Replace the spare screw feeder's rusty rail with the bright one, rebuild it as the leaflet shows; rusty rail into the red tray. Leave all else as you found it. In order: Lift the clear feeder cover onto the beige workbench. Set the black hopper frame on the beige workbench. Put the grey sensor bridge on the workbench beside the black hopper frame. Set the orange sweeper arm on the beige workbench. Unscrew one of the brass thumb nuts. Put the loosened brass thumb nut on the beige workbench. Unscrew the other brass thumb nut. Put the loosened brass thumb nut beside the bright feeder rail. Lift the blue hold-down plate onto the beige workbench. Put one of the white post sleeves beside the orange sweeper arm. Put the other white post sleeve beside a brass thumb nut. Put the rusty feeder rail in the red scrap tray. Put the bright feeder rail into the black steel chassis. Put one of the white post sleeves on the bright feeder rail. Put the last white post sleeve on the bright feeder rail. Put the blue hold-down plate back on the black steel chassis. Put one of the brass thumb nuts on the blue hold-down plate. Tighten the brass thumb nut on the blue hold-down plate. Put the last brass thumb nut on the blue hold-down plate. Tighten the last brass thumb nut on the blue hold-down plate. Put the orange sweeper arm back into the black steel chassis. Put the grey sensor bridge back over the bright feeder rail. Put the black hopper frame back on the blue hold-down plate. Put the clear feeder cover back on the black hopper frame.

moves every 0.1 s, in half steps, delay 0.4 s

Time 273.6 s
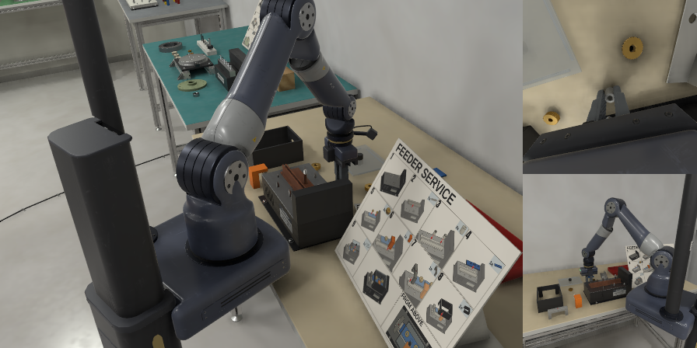C529 R537695579500600500532500405018e508567540

R498450498500494500500
R496430494500464500500
R492416490500428500500
R481406478500404500500
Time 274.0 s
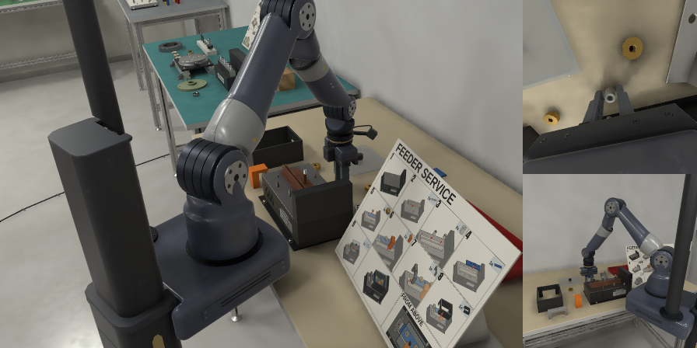C529 R537695579500600500532500405025e508567540

R467404465500392500500
R449424445500386500500
R436448431500386500500
R434474429498396500500
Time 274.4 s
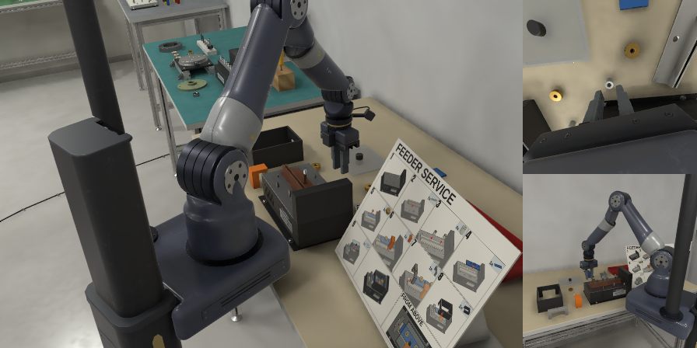C529 R536681578500600500557500418025e503558534

R434492431498408500500
R432502430498442500500
R436508431500480500500
R451518447
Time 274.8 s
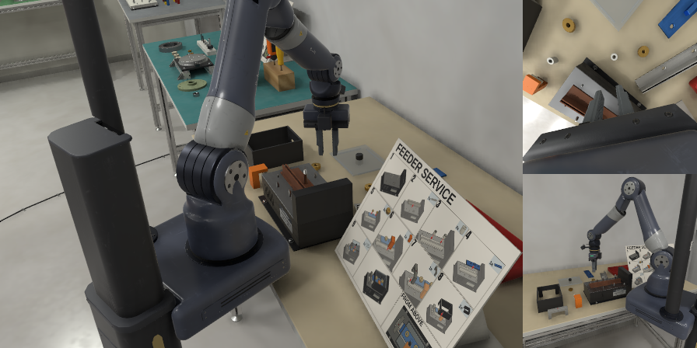C529 R526664567500600501599500487025e491545519

R471530469
R486542486
R496548496
R500542498
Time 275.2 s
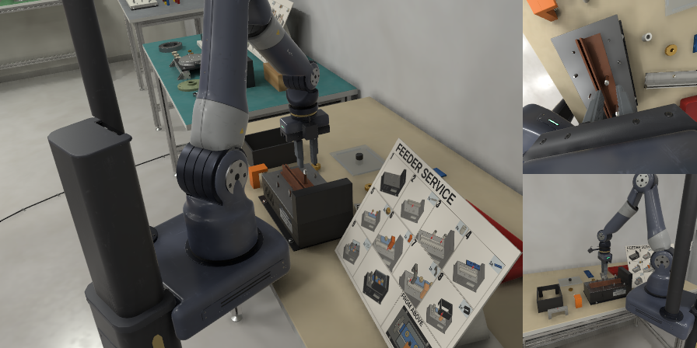C529 R511664552501600500595499532025e482539509

R502528498
R502516498
R500508498500500500475
hold
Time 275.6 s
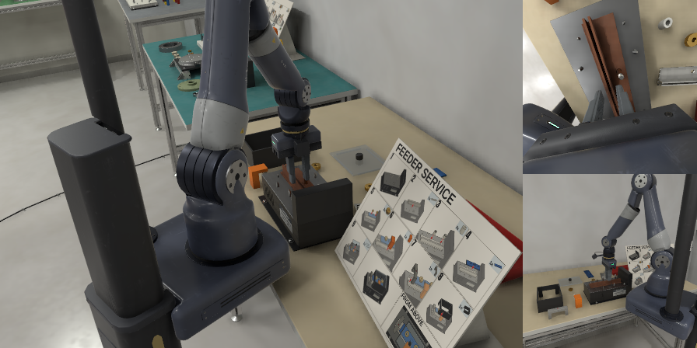C529 R507673548500600500595500532025e484541513

hold
hold
hold
hold
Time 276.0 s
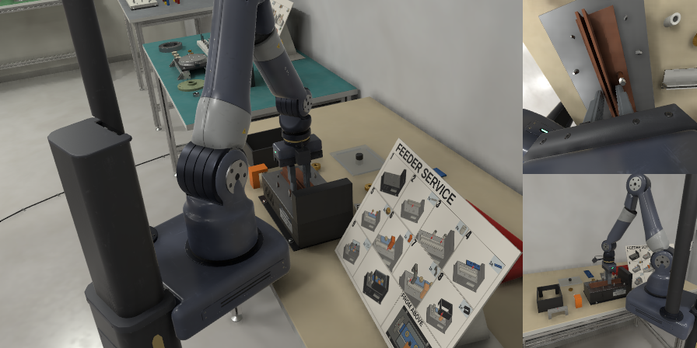C529 R508677548500600500595500532020e487543517

R500480500
R500460500
R500448498
R500442498
R504444500
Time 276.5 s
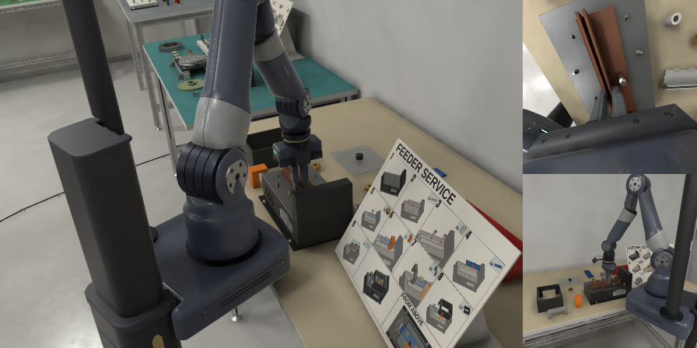C529 R507677548500600500595500532011e487543517

R512450502
R536462509
R566472518
R593482526
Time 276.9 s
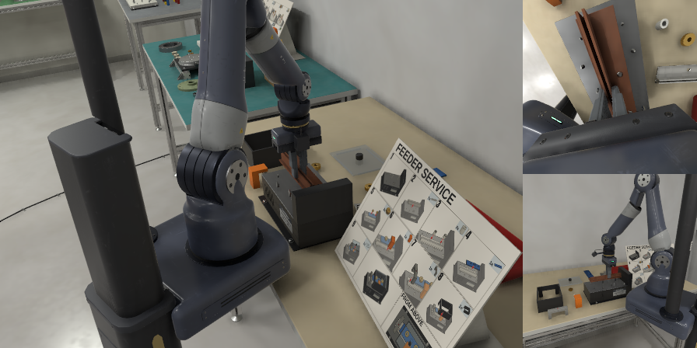C529 R508666548500600500595500532011e482539509

R607488530
R613492531
R615496531
R615496527
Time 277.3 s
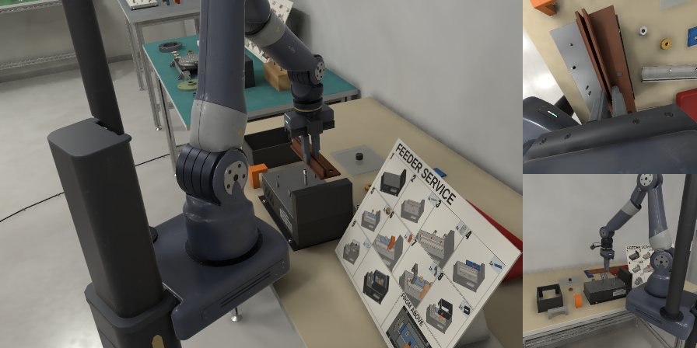C529 R518659551500600500595500532011e482538506

R614496519
R618498505
R616500491
R611498469
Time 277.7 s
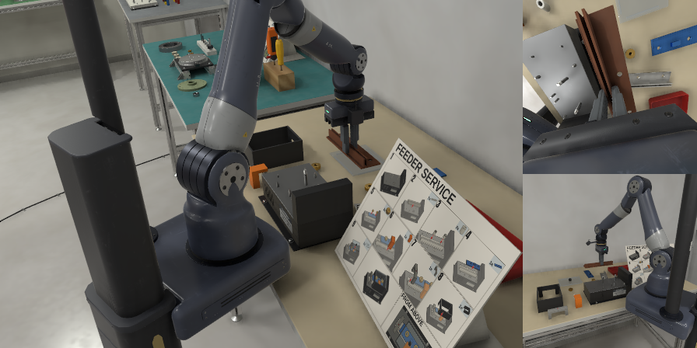C529 R543658558500600499595501532011e495544513

R603500450
R588502428
R576506412
R560508399
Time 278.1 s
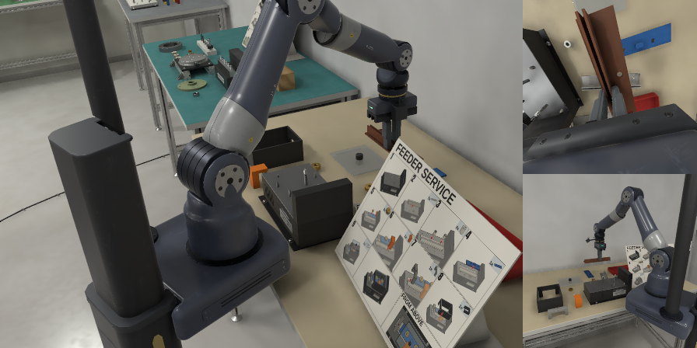C529 R569659559500600500595501532011e510553518

R548512393500498500500
R537516389
R531520389
R529530389
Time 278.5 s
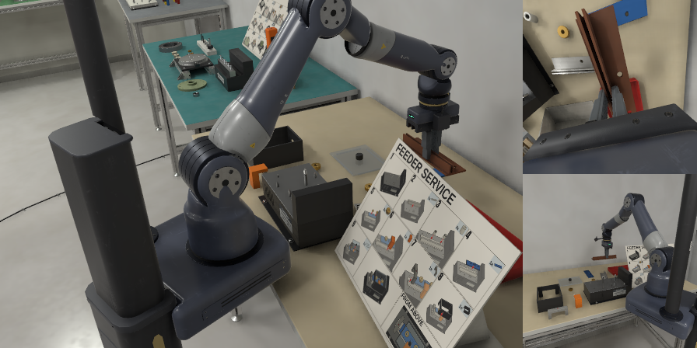C529 R588661543500600500595500532011e522559512

R528538395
R524554409
R518562428
R509556458
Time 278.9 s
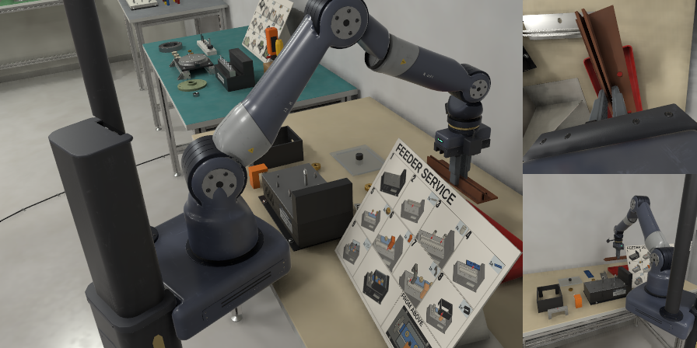C529 R597666518499600500594501533011e528562502

R502536484
R498518498
hold
hold
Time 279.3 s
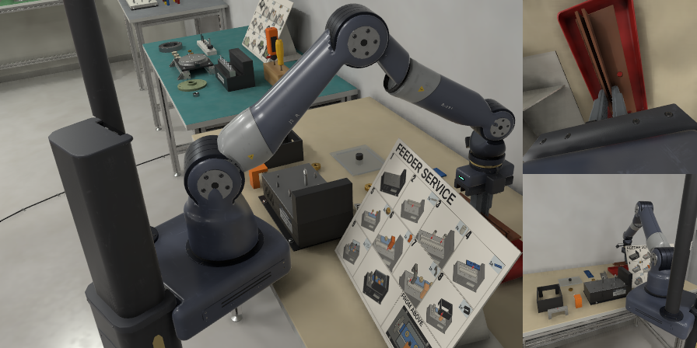C529 R602679500499600500595501532011e536568493

hold
R498494500
hold
R496494500
hold
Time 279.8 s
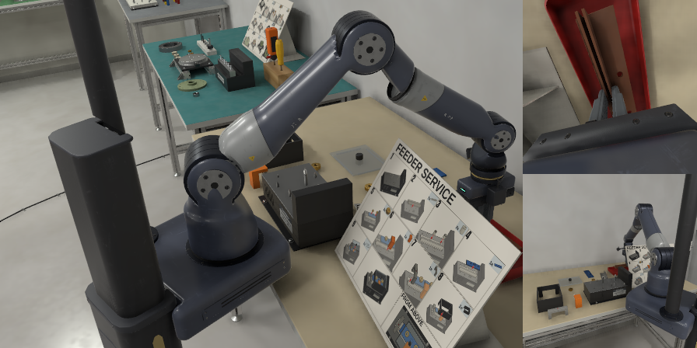C529 R603683500500600500595501533011e538571492

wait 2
R498506500
R498520500
R498528500
R498528500502500498500
R498526498
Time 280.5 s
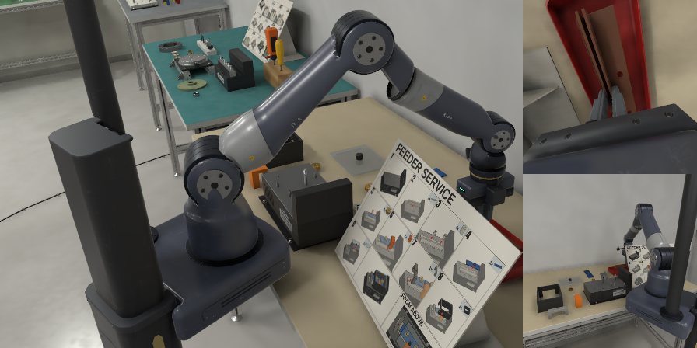C529 R602683500500600500595501533011e538571492

R498522498
R498508500
hold
hold
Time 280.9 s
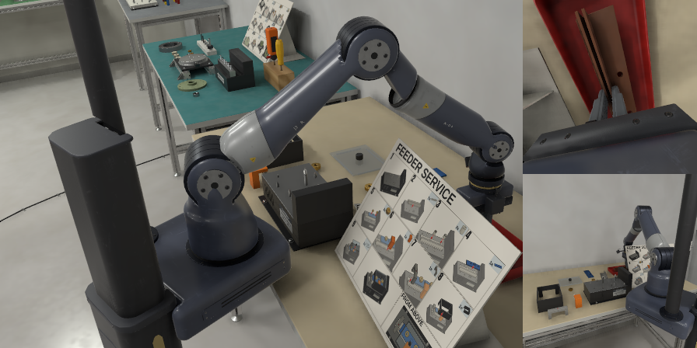C529 R603690500500600500595500533011e540575492

hold
R498498500
R498502500
hold
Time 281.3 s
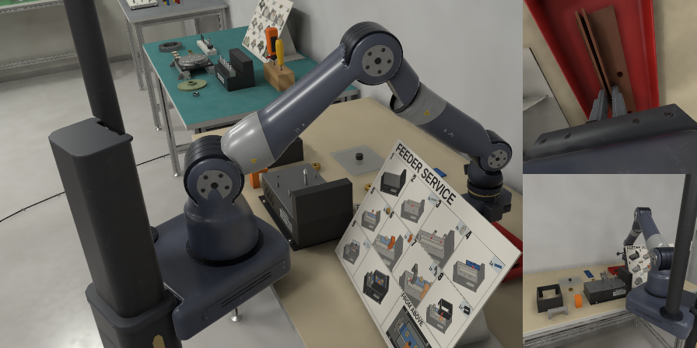C529 R602694500500600500595500533011e542577492

hold
R498502500500500500510
R498498500500500500509
hold
R498494498
R498476498
R496458502500500500505
